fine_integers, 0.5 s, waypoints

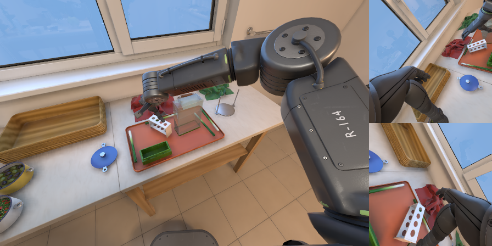R 544 106 157, 14 -16 -98, 76 65 0, 81, tips 13 -31 89, 18 110 90, 3 111 91, -11 111 87, -26 106 69. L 338 432 334, 0 0 -100, -100 0 0, 81, tips 13 10 103, 18 -89 104, 3 -90 105, -11 -90 102, -24 -88 86. Base. Head -3 47. Camera 133 -2 534, 68 -3 -73, -5 -100 0
54409,10575,15743,12260,26717,-1275,8060,1306,-3130,8896,1770,11019,8969,318,11070,9108,-1070,11122,8747,-2605,10559,6928,33755,43245,33412,22197,-22200,-3,8060,1260,1035,10330,1775,-8904,10425,336,-8954,10525,-1056,-9012,10210,-2368,-8787,8574,0,0,0,-462,8185

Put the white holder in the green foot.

57179,9846,9543,9006,27619,-1164,8060,1299,-3146,8881,1768,11020,8966,326,11022,9095,-1060,11054,8818,-2611,10568,6927,33698,43216,33448,22202,-22205,0,8060,1260,1035,10330,1775,-8904,10425,336,-8954,10525,-1056,-9012,10210,-2368,-8787,8574,-3,-10,0,-455,8186
